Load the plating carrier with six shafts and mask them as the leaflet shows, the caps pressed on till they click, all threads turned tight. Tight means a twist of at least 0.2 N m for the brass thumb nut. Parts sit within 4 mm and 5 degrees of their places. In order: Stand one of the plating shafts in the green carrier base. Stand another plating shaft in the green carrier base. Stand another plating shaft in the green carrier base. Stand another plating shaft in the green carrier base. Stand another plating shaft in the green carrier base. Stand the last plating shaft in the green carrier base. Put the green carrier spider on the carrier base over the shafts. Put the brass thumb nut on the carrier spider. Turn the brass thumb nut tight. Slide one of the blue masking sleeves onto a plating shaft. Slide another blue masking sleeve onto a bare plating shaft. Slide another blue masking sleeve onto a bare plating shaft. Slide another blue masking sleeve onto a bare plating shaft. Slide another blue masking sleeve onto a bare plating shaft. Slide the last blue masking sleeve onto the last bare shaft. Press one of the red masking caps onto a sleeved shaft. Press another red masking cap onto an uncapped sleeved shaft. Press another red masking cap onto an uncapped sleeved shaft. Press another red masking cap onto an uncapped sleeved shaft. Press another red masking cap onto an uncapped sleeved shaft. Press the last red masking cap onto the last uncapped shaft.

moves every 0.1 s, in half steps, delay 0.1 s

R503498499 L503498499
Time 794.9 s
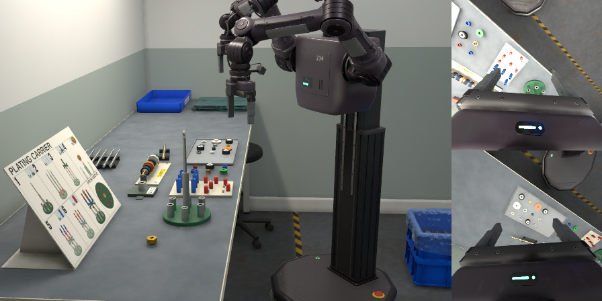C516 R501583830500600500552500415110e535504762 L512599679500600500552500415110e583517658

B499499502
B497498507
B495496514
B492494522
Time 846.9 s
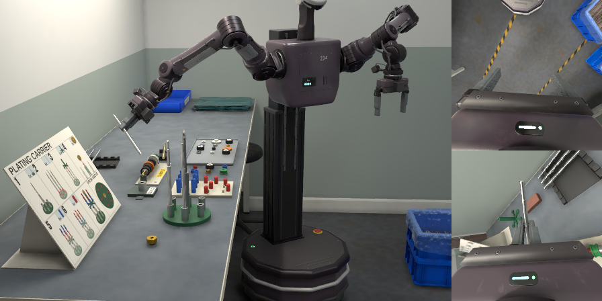C516 R405618736432562460520568571010e513531745 L651609738500600500590500543110e678527808

R565454417518464527500
R567464413518462527500
R569476410518462527500
R571486411518462527500
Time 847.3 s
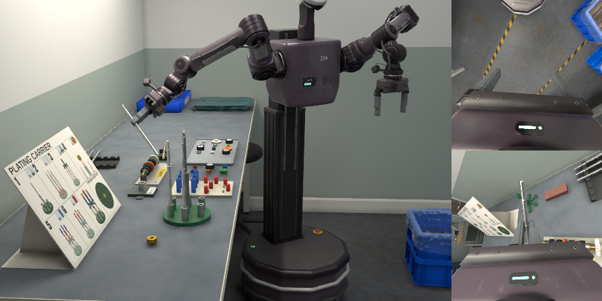C516 R419610717433554449484557581010e532532740 L651609738500600500590500543110e678527808

R572488409517462529500
R574490408518462527500
R574490408518462527500
R574488410518462527500
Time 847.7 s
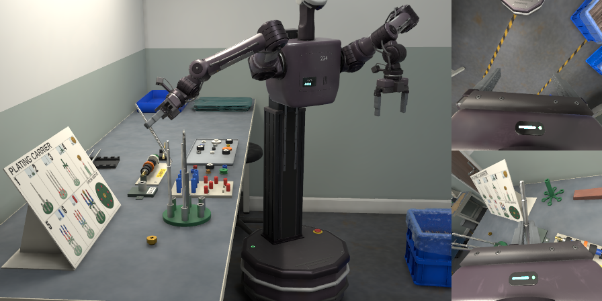C516 R435608695439549437450538578010e547538738 L651609738500600500590500543110e678527808

R575490411519462528500
R575490411518462527500
R569492419516466526500
R560492427513470523500e529524501
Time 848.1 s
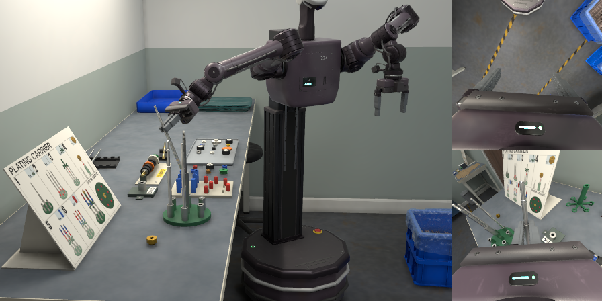C516 R452607675449547428424514563010e559546737 L651609738500600500590500543110e678527808

R544492449510476516500
R529494470506486510500
R513496489504494505500
R505496498
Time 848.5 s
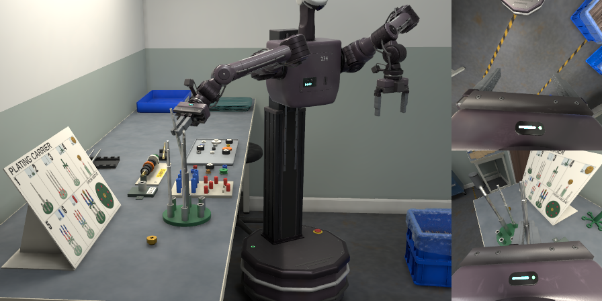C516 R460606664454547424415501552010e562548738 L651609738500600500590500543110e678527808

hold
hold
hold
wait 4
R509496496497500501500
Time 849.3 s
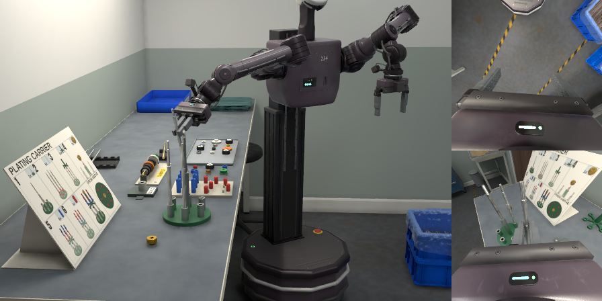C516 R460606664455547424414500552010e562548738 L651609738500600500590500543110e678527808

R522498484494500504500
R539500468490500506500
R552500455487500507500
R565500444484500510500
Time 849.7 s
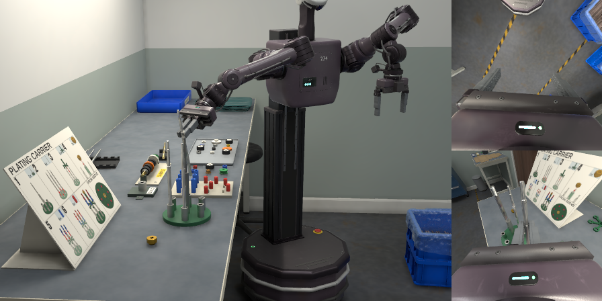C516 R468607657453540421414501552010e567551739 L651609738500600500590500543110e678527808

R571500436483500511500e537524512
R571502433483500511500e526528507
R561500435484500510500
R539500437486500509500
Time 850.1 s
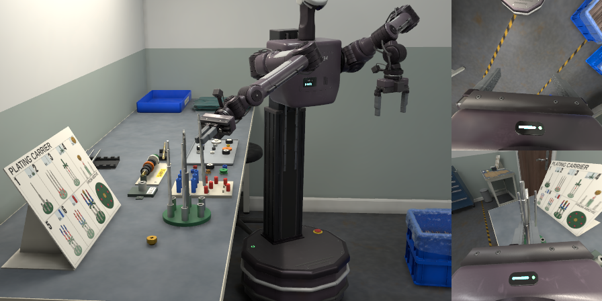C516 R482608642450526417414500552010e573557741 L651609738500600500590500543110e678527808

R517498437490500506500
R493498440494500504500
R478500446
R476502459
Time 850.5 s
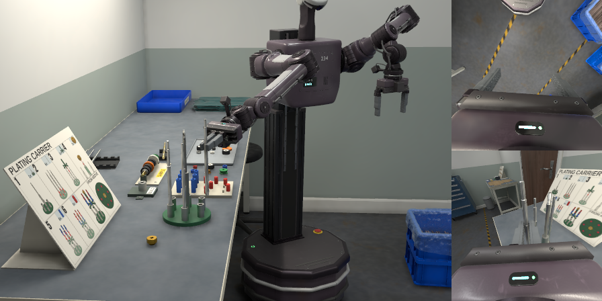C516 R482608628449521416414500552010e567563736 L651609738500600500590500543110e678527808

R482502470
R489504486
R496502495
R499500502
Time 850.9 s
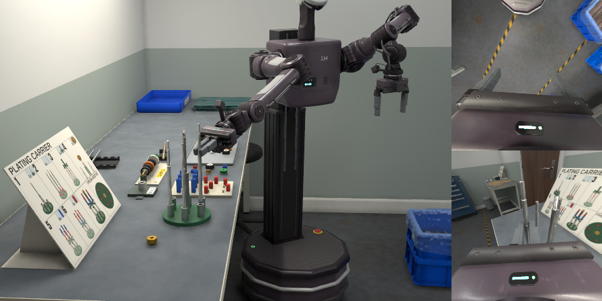C516 R479610623450521416414500552010e562566734 L651609738500600500590500543110e678527808

hold
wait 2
R500498504
hold
R503502504
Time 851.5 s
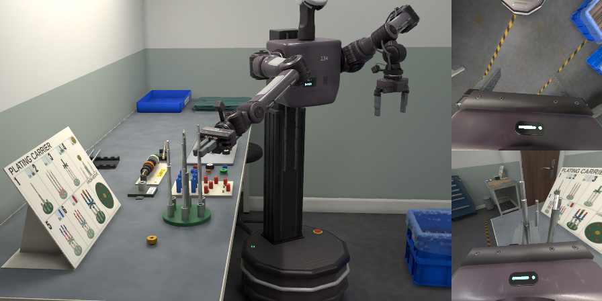C516 R479610623450521416414500552010e561566734 L651609738500600500590500543110e678527808

R503504504
R503506504
R500506504
R500506504
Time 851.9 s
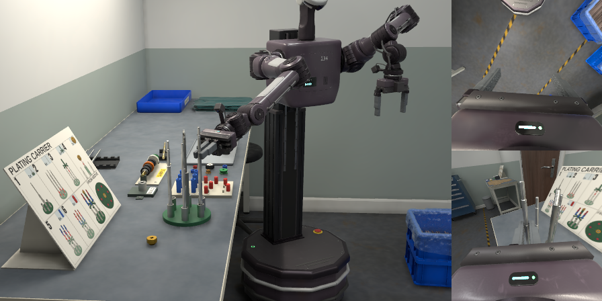C516 R479613623450521416414500552010e561567734 L651609738500600500590500543110e678527808

R501506503
R501508503
R503508504
R503508504
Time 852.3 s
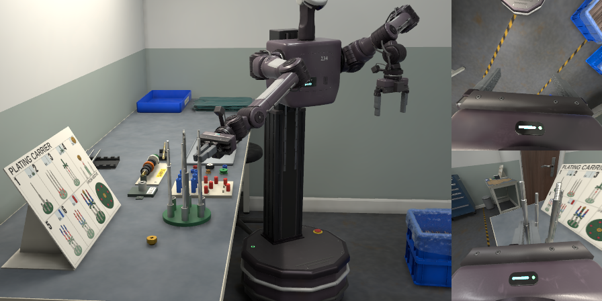C516 R479615623450521416414500552010e561569734 L651609738500600500590500543110e678527808

R501508503
R500508504
R500506504
R501506503
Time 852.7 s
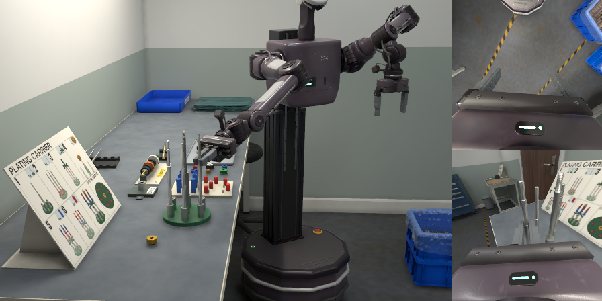C516 R479618623450521416414500552010e560571733 L651609738500600500590500543110e678527808

R501506503
R503508504
R503508504
R501506503
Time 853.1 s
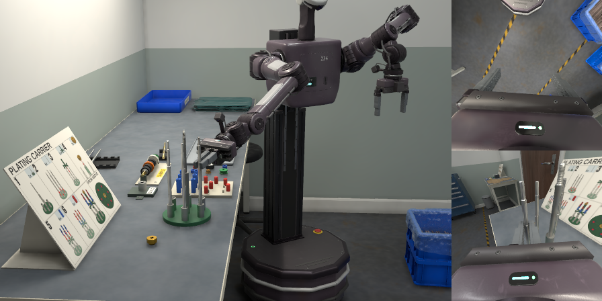C516 R479620623450521416414500552010e560572733 L651609738500600500590500543110e678527808

R500506504
R503508504
R503506504500500500510
R501502503500500500508
